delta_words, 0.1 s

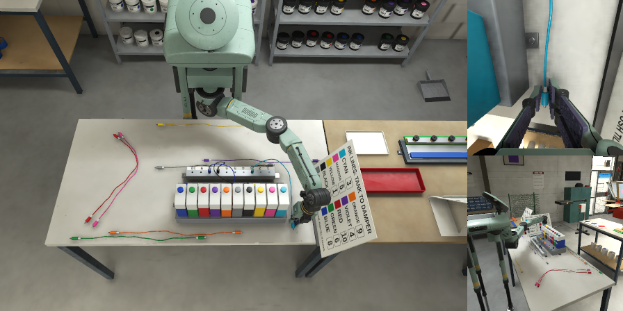R 305 1413 503, -21 98 -3, 98 21 0, 13. Base. Camera 1434, 2 86 51, 100 -3 0

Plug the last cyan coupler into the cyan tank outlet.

R up 3 tipaway 0 close 13 B500500500
